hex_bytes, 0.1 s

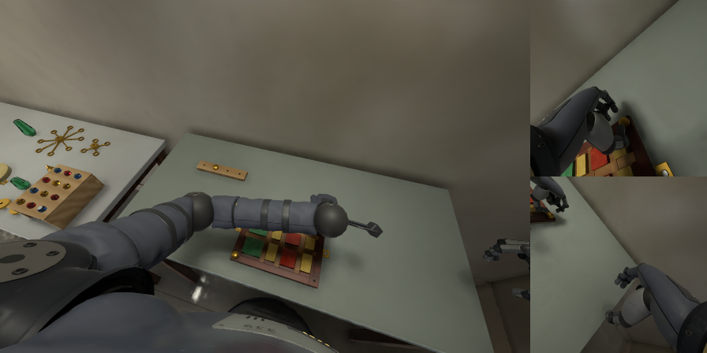R 512 470 97, 0 100 0, -7 0 100, 54, tips 15 12 124, 24 81 126, 6 81 126, -10 40 66, -21 39 59. L 184 600 286, 0 100 0, -29 0 -96, 15, tips 17 -26 106, 17 -68 108, 7 -44 66, -10 -42 58, -22 -41 51. Base. Camera 635, 0 80 60, 100 0 0

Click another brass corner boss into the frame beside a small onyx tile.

80080080080080080070A8008008008008008008008008008008008008008008007F97C4811800800800DA68008008008008008008007FC815800800800806801811800800800
